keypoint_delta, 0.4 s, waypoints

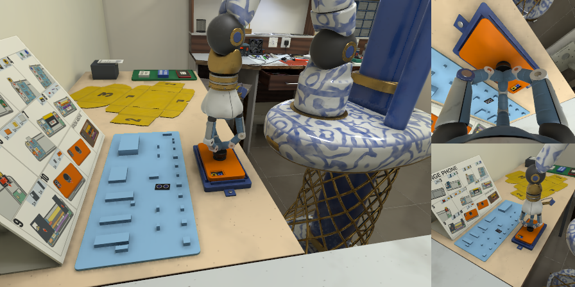R 24 308 552, 1 100 0, 45 0 -89, 0, tips 0 -6 132, 5 3 132, -5 3 132. Base. Camera 360, 2 47 88, 100 -5 0

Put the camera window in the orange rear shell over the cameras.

R439502453509499529493499471t500485501i514508500m487508500 B500500500
